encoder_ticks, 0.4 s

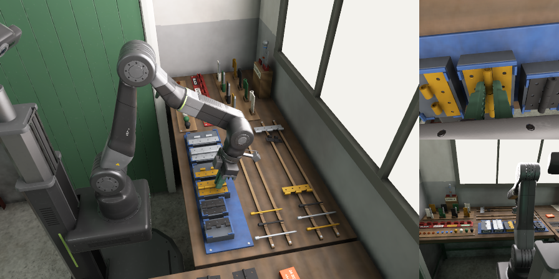R joints 3 28 93 -1 77 -3, 432 -92 44, -30 -1 -95, 0 -100 1, 11. Torso joints 359. Base. Camera 279 -835 881, 13 76 -64, 98 -18 -2
2086,2370,3103,2033,2919,2019,11,359,0,0,2048

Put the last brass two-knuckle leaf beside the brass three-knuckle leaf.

2085,2369,3103,2033,2921,2019,21,359,0,0,2048
